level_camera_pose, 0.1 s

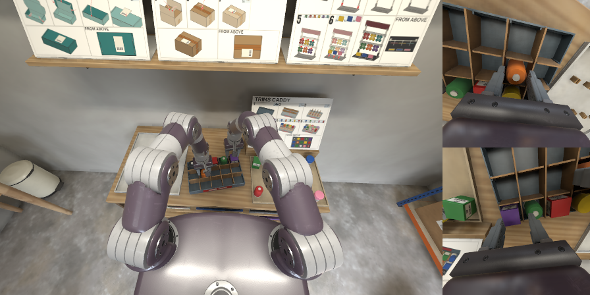R 62 819 517, -1 100 -1, -98 -2 -17, 50. L -95 865 432, -1 100 -2, -98 -1 -18, 48. Base. Camera 1755, 0 82 57, 100 0 0
R515705379499600499402498483050 L476716358499600498402499482048 B500500500

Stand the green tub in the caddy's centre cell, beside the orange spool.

R517705379499600499402498483060 L476715358
